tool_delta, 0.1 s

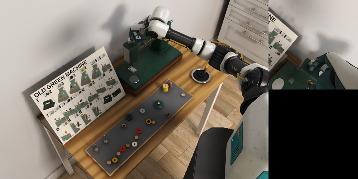R 21 933 1005, 0 100 0, -77 0 64, 31, tips 15 23 125, 23 68 125, 6 71 125, -10 40 66, -22 39 60. Base. Camera 1222, 0 80 61, 100 0 0

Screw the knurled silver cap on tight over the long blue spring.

R519502501500500500501t500500500i501502500m500500500r500500499l500500500 B500500500
